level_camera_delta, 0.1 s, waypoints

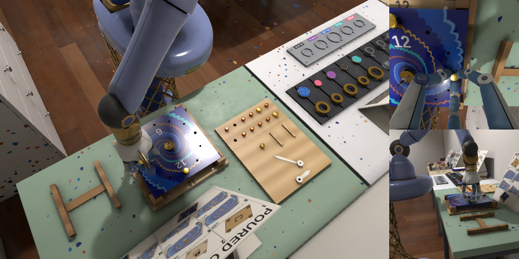R -145 661 281, 1 100 0, -100 1 -9, 13, tips 0 -14 145, 12 7 145, -12 8 145. Base. Camera 715, 1 86 50, 100 -1 0

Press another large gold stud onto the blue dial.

R500500500500501501497t500500500i500500500m500500500 B500501500
